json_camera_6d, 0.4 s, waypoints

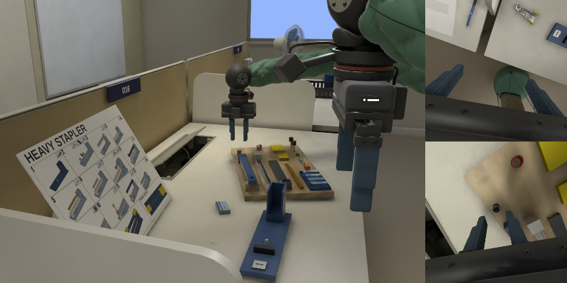R 92 -16 1431, 3 95 30, 96 6 -29, 34. L 166 44 492, 1 96 30, 16 -29 94, 110. Camera 500, 0 -95 -30
{"right": {"position": [0.092, -0.016, 1.431], "rotation": [0.292, -0.292, 0.911, 0.956, 0.061, -0.287], "gripper": 0.034}, "left": {"position": [0.166, 0.044, 0.492], "rotation": [-0.987, -0.042, 0.156, 0.161, -0.293, 0.943], "gripper": 0.110}}

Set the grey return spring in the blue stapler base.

{"right": {"position": [0.093, 0.032, 1.444], "rotation": [0.293, -0.286, 0.912, 0.956, 0.054, -0.290], "gripper": 0.034}, "left": {"position": [0.166, 0.044, 0.491], "rotation": [-0.987, -0.043, 0.156, 0.161, -0.293, 0.942], "gripper": 0.110}}
